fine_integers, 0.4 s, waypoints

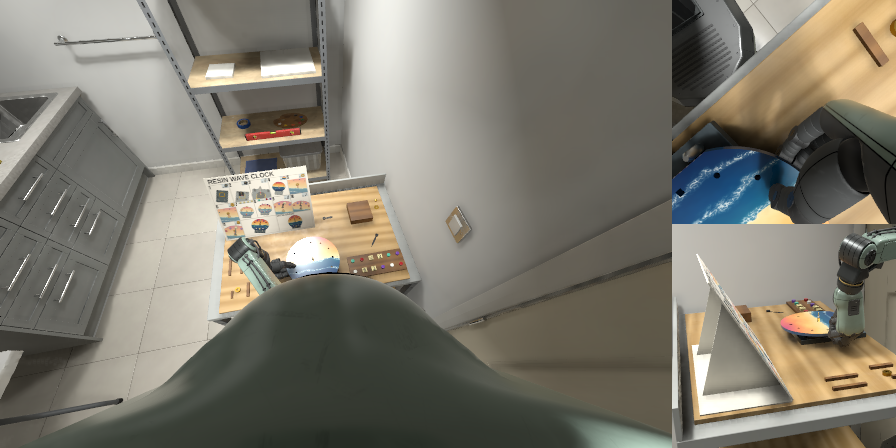R 459 170 58, 28 -78 -56, -18 52 -83, 9, tips 19 45 146, 31 74 150, 9 73 151, -13 52 68. Base. Camera 99 -3 968, 53 -2 -85, -4 -100 0
45894,16992,5755,-4465,25930,-13847,909,1944,4489,14611,3092,7356,15010,883,7261,15096,-1332,5199,6779,0,0,0

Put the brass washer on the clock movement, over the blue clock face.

45868,16995,5764,-4477,25955,-13822,2439,1941,3417,14766,3096,7820,15044,780,7803,14993,-1327,4872,7772,1,0,0
